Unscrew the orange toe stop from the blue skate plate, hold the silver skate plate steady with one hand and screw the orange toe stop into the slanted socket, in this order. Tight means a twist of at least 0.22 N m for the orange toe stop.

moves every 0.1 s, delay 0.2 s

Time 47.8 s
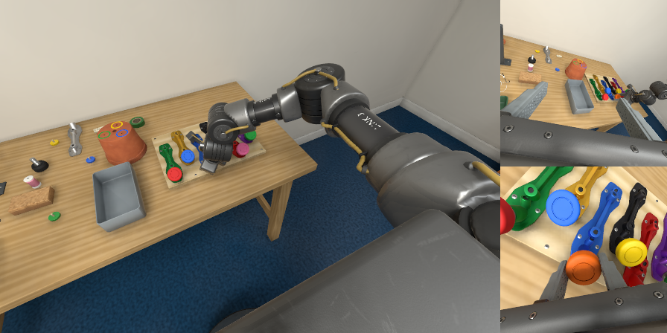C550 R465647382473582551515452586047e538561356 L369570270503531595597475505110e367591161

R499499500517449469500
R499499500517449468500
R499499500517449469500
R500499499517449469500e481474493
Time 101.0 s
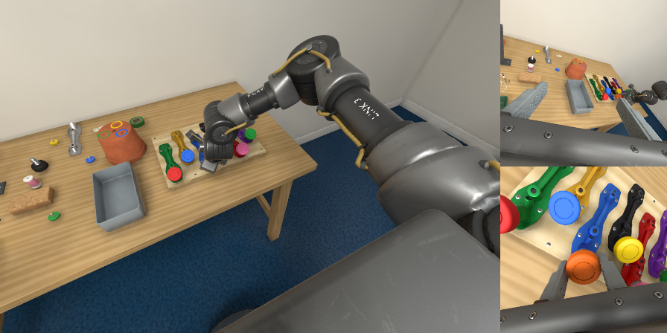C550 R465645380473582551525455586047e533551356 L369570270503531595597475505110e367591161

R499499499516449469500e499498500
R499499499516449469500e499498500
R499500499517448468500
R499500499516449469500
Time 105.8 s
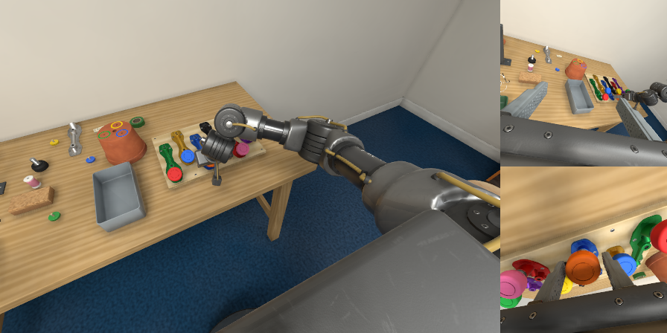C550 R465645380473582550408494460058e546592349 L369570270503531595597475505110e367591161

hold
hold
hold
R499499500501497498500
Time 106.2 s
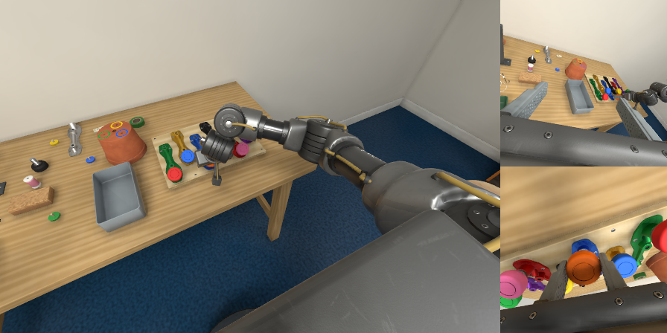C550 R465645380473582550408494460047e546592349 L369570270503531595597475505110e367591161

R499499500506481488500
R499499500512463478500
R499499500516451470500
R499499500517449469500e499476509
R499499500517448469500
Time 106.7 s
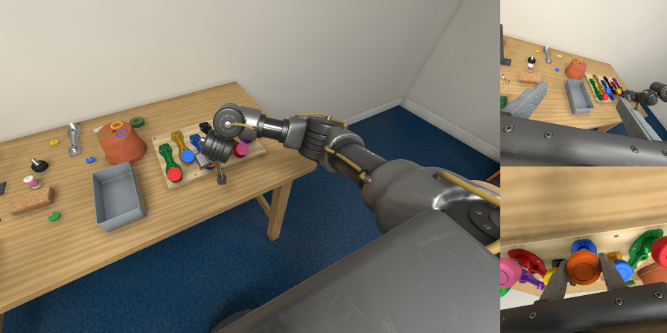C550 R465645380473582550426516435047e545588351 L369570270503531595597475505110e367591161

R499499500517449469500
R499499499517449469500
R499499499517449469500
R499499499517449469500e496476506
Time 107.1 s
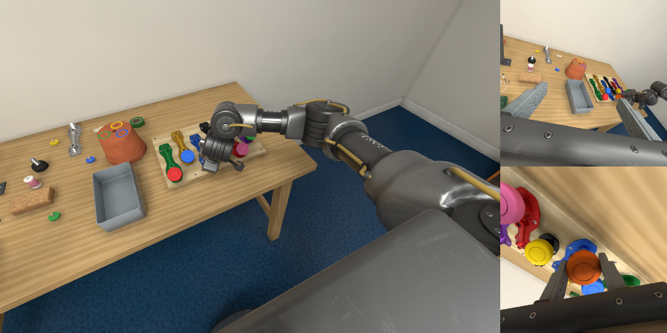C550 R466645381473582551496552415047e545579354 L369570270503531595597475505110e367591161

R499499499517449469500
R499499499517448469500
R499500499516449469500
R499500499516449469500
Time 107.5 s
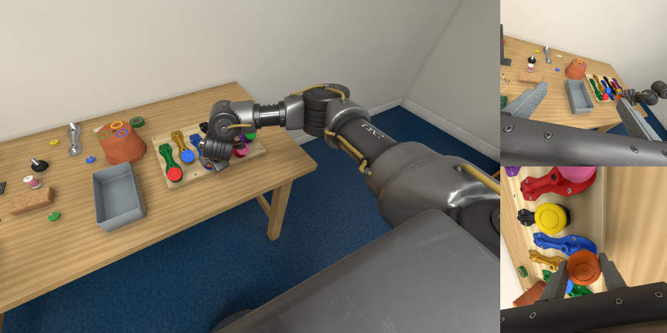C550 R466645381473582551569553451047e543570356 L369570270503531595597475505110e367591161

R499500499517448469500e492474502
R499500499517448468500
R499500499517448468500
R499500499516449469500
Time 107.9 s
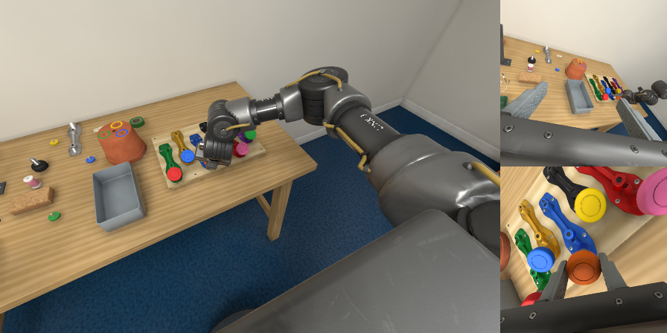C550 R465645381473582551596520519047e539561357 L369570270503531595597475505110e367591161

R499500499516449469500
R499500499516449469500
R499500499517448468500
R500500499517448468500
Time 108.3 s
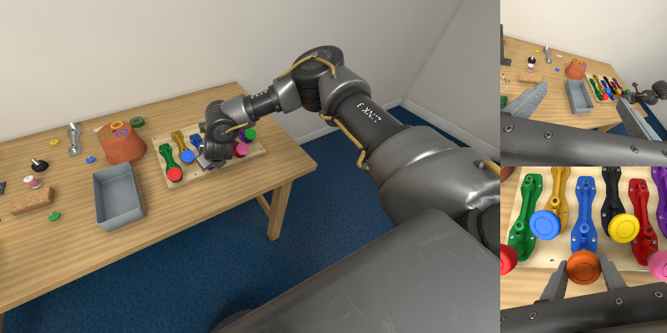C550 R465645380473582551561474575047e535553356 L369570270503531595597475505110e367591161

R500500499516449468500e493488497
R500500500516449468500e496495499
R500499500517449469500e501501501
R500499500517449469500e502501500
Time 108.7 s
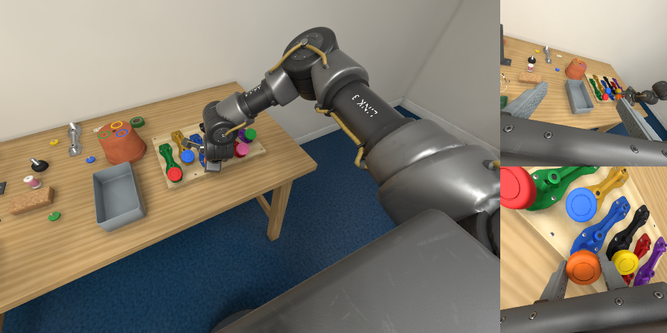C550 R466645380473582550485445582047e532548355 L369570270503531595597475505110e367591161

R500500500517450469500e499499499
R500500500517450469500
R500499499516451470500
R500498499510467480500
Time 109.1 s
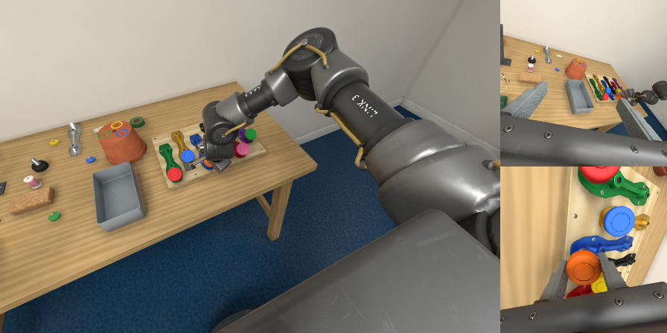C550 R465645380473582551420452535047e531547355 L369570270503531595597475505110e367591160

R501496498
hold
hold
hold
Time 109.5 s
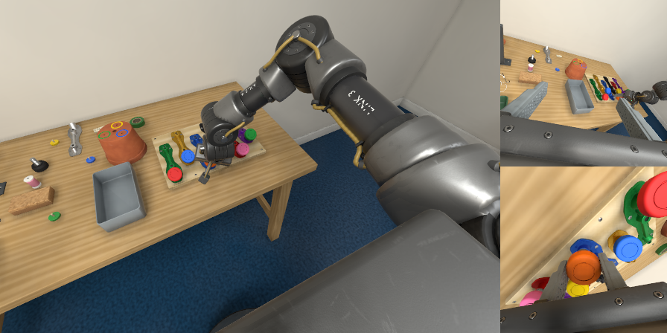C550 R466644380473582550404471497047e529543354 L369570270503531595597475505110e367591160

hold
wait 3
R501500500
hold
hold
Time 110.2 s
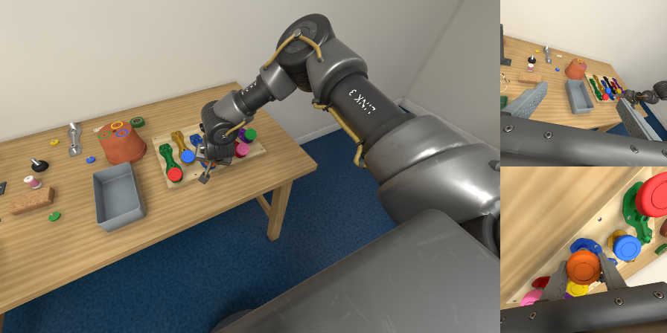C550 R466644380473582550405470497047e529543354 L369570270503531595597475505110e367591160

hold
R502492494 L502504510500500500460
R504484489498501502500 L504509522500500500460
R504477482494502506500 L507515538500500500460
R504475479490503510500 L510518546500500500460
R503475478488504511500 L513519548500500500470e478477522
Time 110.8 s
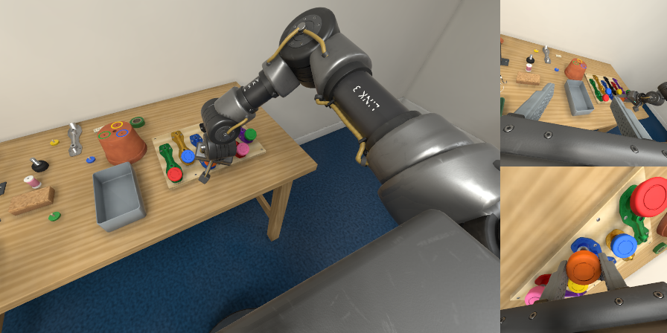C550 R467639376471583548405467499047e532539354 L370573278503531595597475505076e364589164

R503477480488504511500 L514518544e479474522
R502481481489503509500 L514516537
R500483483491503508500 L512514530498499501500
R500486485492502506500 L511513525496499501500e485487532
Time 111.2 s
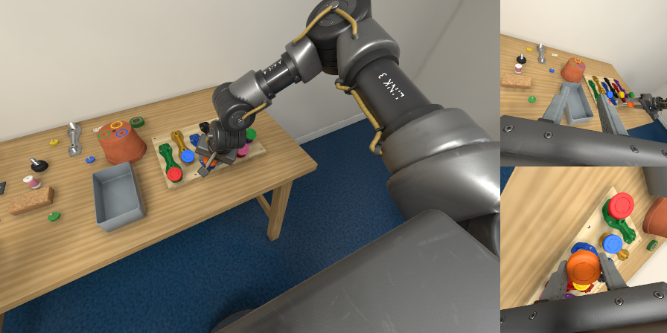C550 R468630368461584537411455510047e543534356 L375580295503531595597475505046e356579173

R500487486492502505500 L510512523495499502500e489501537
R501486486492502505500 L511513525495499502500
R500482483490503507500 L516516530493498502500
R501480479488504508500 L520519535490497503500
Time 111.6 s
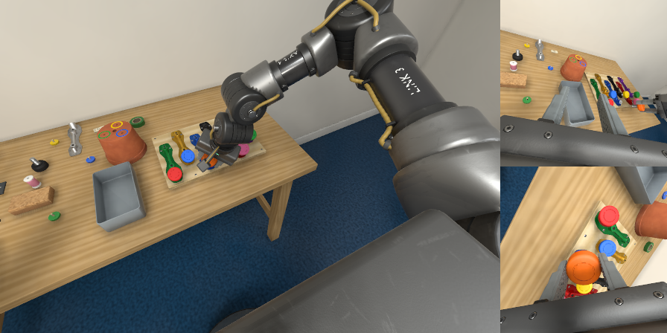C550 R468626363457585530415451517047e548533356 L378585304501536593597477508046e352577182

R501478476486504509500 L526521540488497503500
R501476475484504509500 L530522543487497504500e503490594
R500477477485504508500e520493498 L534524543486498504500e506473591
R500482481488503506500 L534523540486497505500e510461586
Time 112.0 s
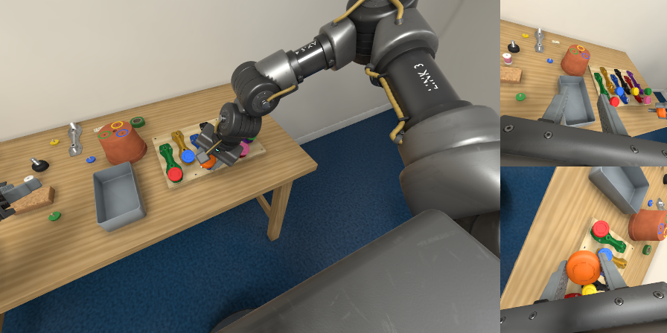C550 R469618355449584519421446529047e556531356 L387593318497548588597481514046e352585210

R500488487493502503500 L537523538486497504500e520457585
R500495494 L538522536486497504500e529455581
L540523535485498504500e535455575
L541523533485498504500e542456569
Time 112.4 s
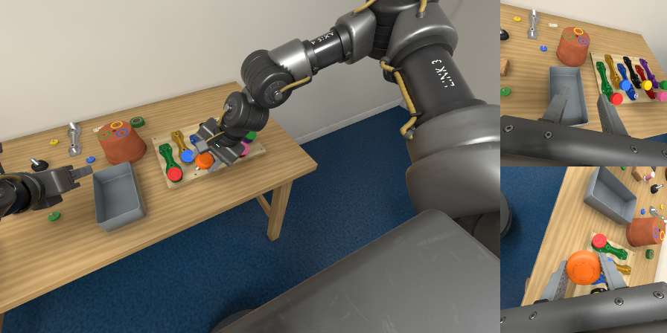C550 R468611348444582509427445540047e562528355 L403603335490564576597491521046e359568252

R500499500500500501500 L536519527488498504500e541461556
L529514520491498503500e536469542
L517508511494499501500e522481523
L508504504e510493510
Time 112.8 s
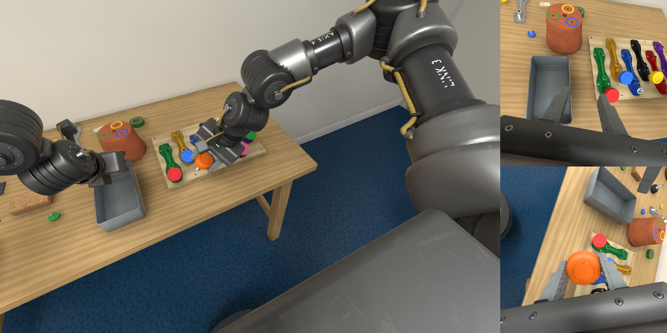C550 R468612348443582509427445540047e562528355 L416610346484575565597499524046e373554274

L501500500
hold
hold
R501500500 B502500501
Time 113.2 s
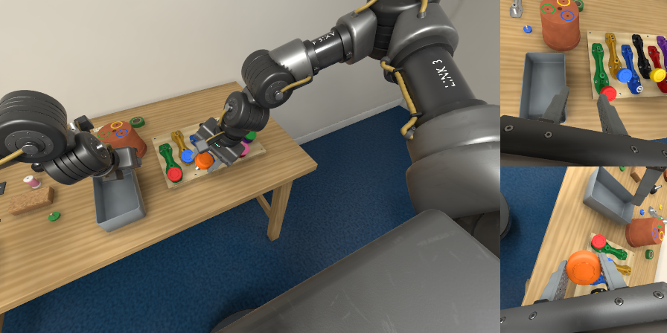C550 R468612348443582509427445540047e563528355 L418611348484577562597500524046e377552277

B509500509
B522500521
L496502501 B536501532
L494504503 B547501538
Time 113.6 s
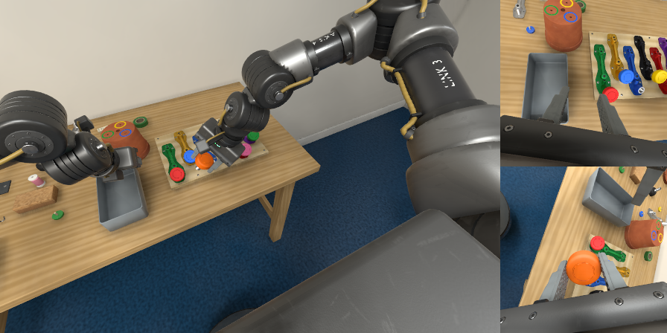C550 R468611348443581509427444540047e563529354 L418610348484576563597500524046e376552278

R496502504499499499500 B556502547
R499500501 B563502554
L499500499 B564502557
B563502558
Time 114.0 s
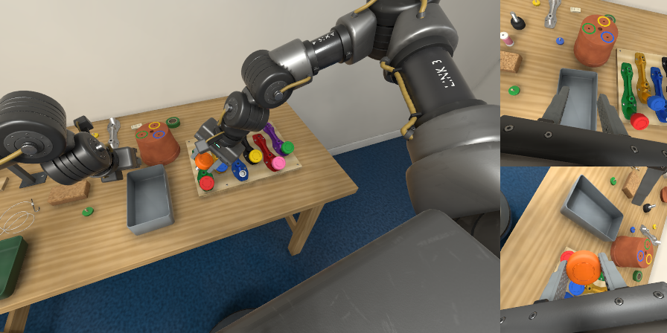C550 R468612348443582509427445540047e566528351 L418611348484577562597500524046e378552276

B558502556
B549501547
L502498498 B538500537
B525500525
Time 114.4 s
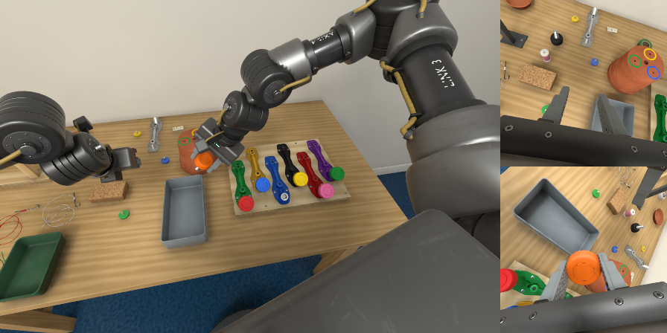C550 R468612348444582508426446540047e563528354 L418612347485577562597500524046e377552275

B512499512
R504498498501501501500 L504497498 B509499501
B518499495
B532499490
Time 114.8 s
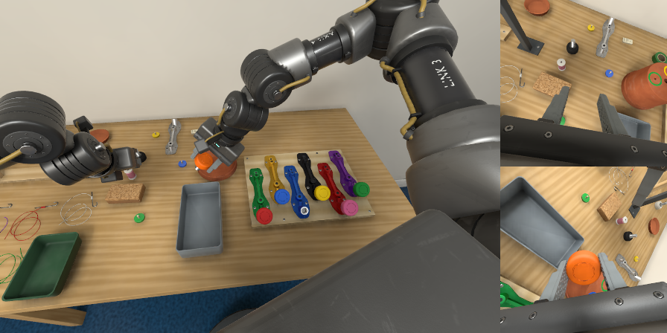C550 R468612348444582508426446540047e563528355 L418612347485577562597500524046e377552275

B545499485
B555498481
B561498478
B563498478
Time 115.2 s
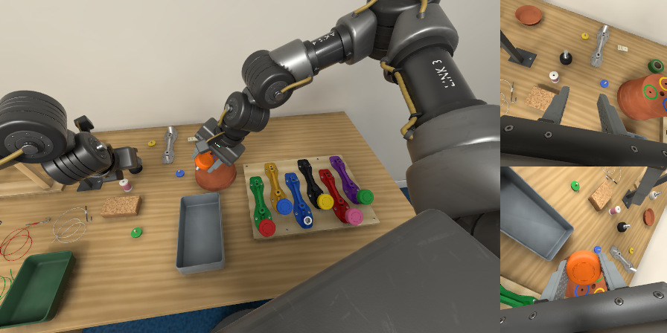C550 R468612348443582510427445540047e563529354 L418611348484576563597500524046e377552274

B563498479
B559498479
B551499482
B540499487
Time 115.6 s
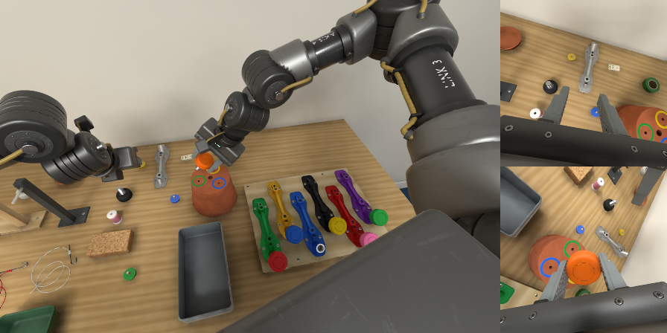C550 R468612348443582509427445540047e563528355 L418611348485577562597500524046e376552277

B528499491
B514499495
hold
hold
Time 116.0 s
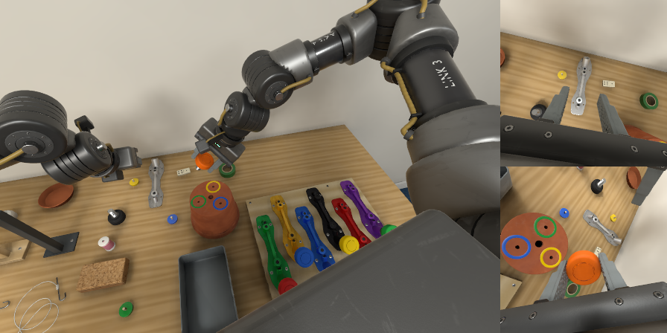C550 R468612348443582509427445540047e563528354 L418611348485577562597500524046e377552276

hold
hold
hold
L499507508e501499502 B500500500
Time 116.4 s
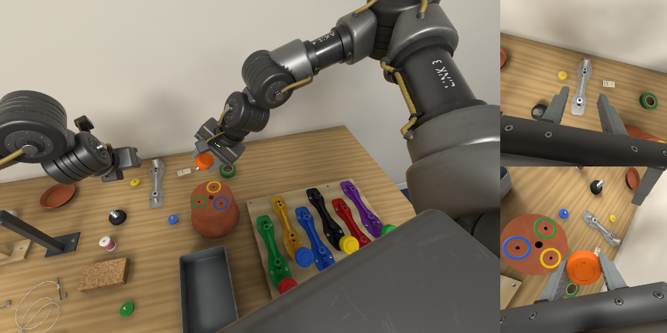C550 R468612348443582509427445540047e563528356 L418611348485577562597500524046e376552277

L498514515e504500502
L497525525e506510506
L496533532e508522507
L495540535500499500500e512533508
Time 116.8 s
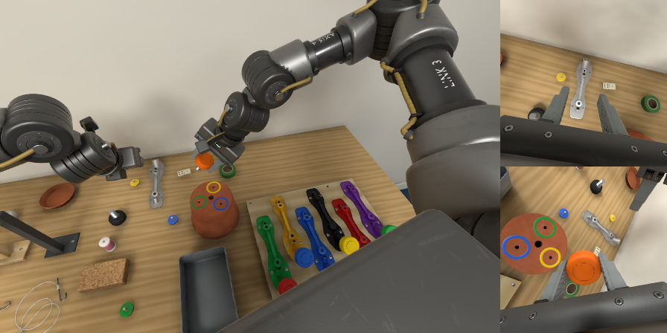C550 R468612348443582509427445540047e563529356 L418616353484577562597500524046e378553278

L495542535e514534508
L495544531
L495544527
L496538519
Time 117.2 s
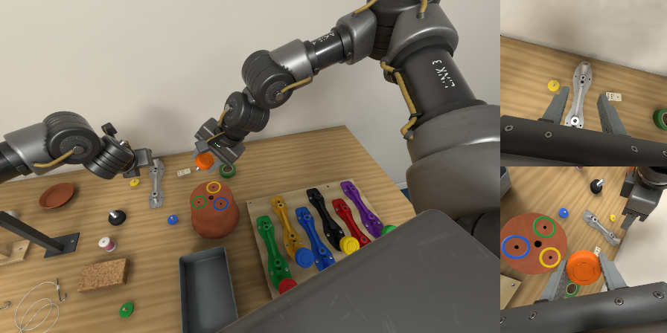C550 R468612348443582509427445540047e563529355 L416632366484577561597500525046e383565281

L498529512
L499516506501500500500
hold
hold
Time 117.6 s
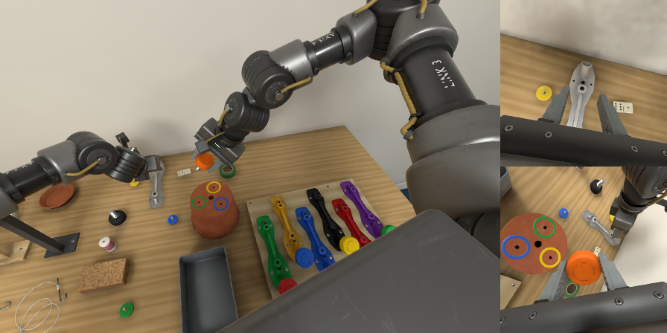C550 R468612348443582509427445540047e563529355 L415644372484577562597500525046e387572282

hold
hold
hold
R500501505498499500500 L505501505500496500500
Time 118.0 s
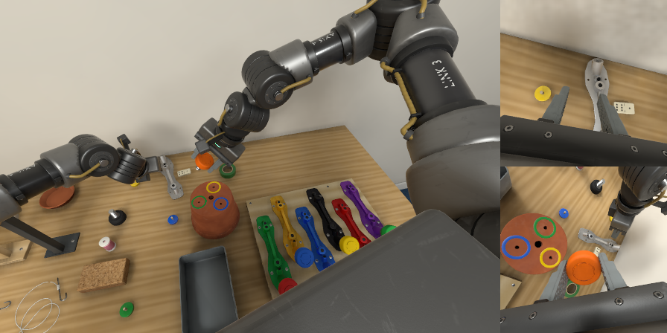C550 R468612348443582509427445540047e563529355 L415644372484577562597500525046e387572282

R501504511495497499500 L511503511500491500500
R502507520491496499500 L519506520499486500500
R503509526488494498500 L521510525500483500500
R502510530487494498500 L515516523500485500500
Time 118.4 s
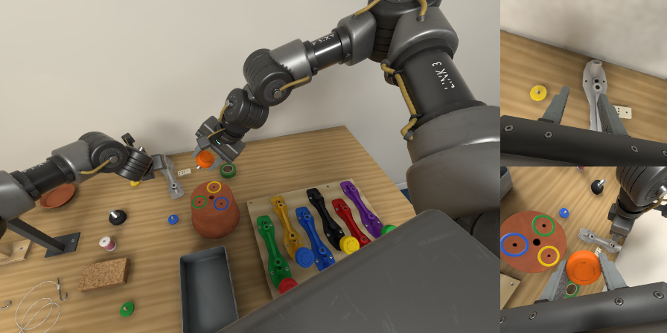C550 R469613351444583505425447541047e564530356 L417645375479577561595500533046e391573285

R502509530487494498500 L505521516500489501500
R501510528487494498500 L498522509
R500508527488494497500 L497520505
R501507522490495498500 L497514503501500500500
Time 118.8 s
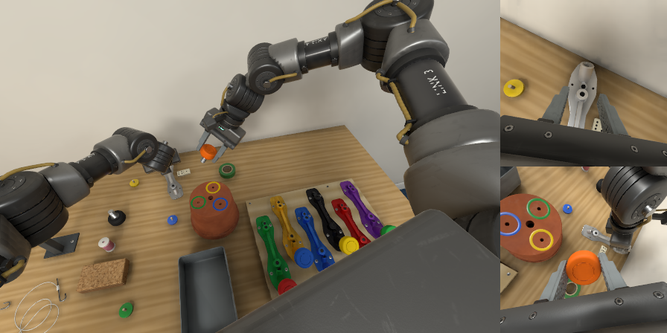C550 R469617363447583483420458543047e562536357 L421653383468577555587501549046e411579293

R501505518492496498500 L499510502
hold
R500500503 L500501500
hold
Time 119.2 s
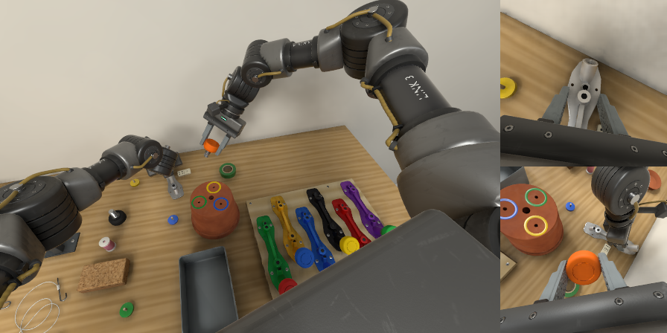C550 R470620370451582471417465543047e557538357 L421657384468577556587500549046e413581293

R500499500500500500500 L500499500500500500463
hold
R500500500
hold
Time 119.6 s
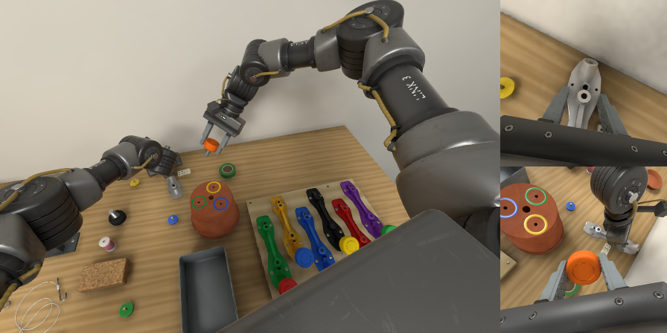C550 R470620371451582471417465543047e555539358 L421657384468577556587500549036e413581293

hold
hold
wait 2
L501494497500501500500
L502489495499503500500
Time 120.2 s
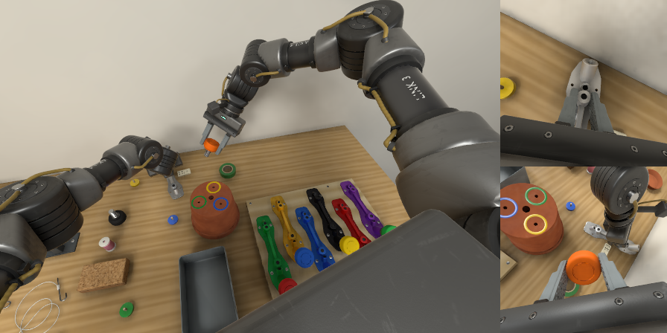C550 R470620371451582470417465543047e556539357 L421657384468577556587500549019e414581293

L504487493497508500500
L505489492494514499500
L507492490493518499500
L507493490494520499500
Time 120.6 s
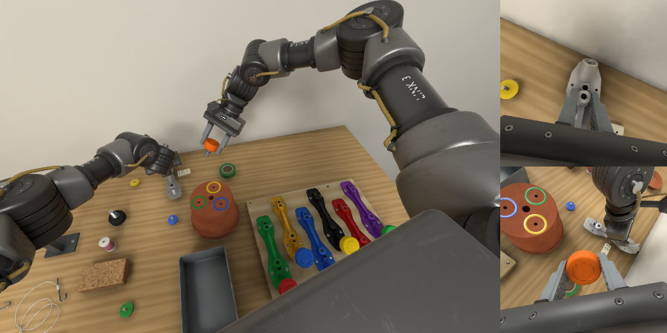C550 R470620371451582470417465543047e556539357 L422654382474579556592502540019e408578292

L508495489495520499500
L508496488495520499500
L508496488496520499500
L509497488496521498500
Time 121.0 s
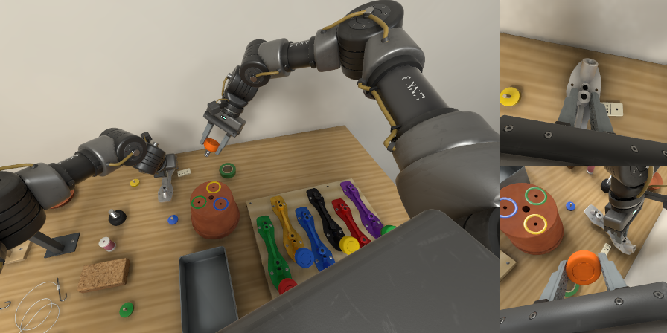C550 R470620371451582470417465543047e556539357 L425652378489583555599503515019e400574290

L509498488497521498500
L508499487498520498500
L509499487499520499500
L508499487499520498500
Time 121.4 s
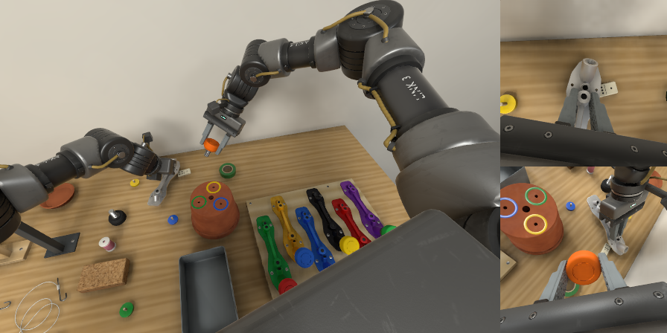C550 R470620371451582470417465543047e556539357 L428651374504585552599501490019e395572288

L509499487500521498500
L508500487500521498500
L509500487501521498500
R500500500 L509500487501520497500
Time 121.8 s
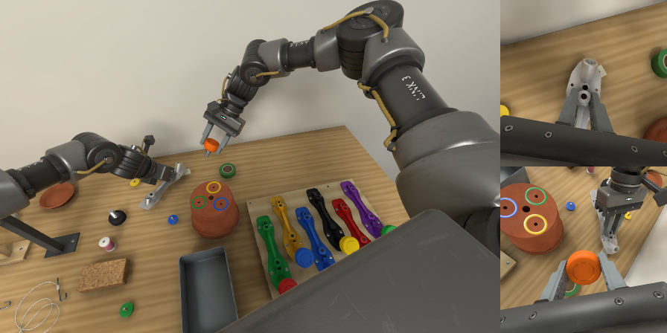C550 R470620371451582470417465543047e556539357 L432651368522585548592499460019e389571284

R497505500 L508501487502520497500
R494512501499501500500 L507503487503520497500
R490520502 L507504488504520497500
R488526502499502499500 L508504488504519497500
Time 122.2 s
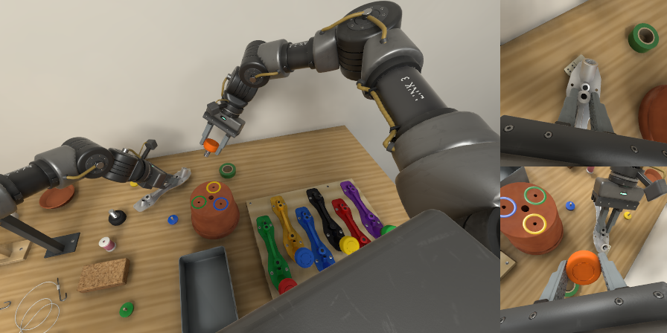C550 R469621371451582470417465543047e555539358 L435652364535583542579498439019e386571282

R486529500499502499500 L507505489505519496500
R485530498499503499500 L507507489505519496500
R484529496499503500500 L505508492504514497500
R485527495499503499500 L504508494503508498500
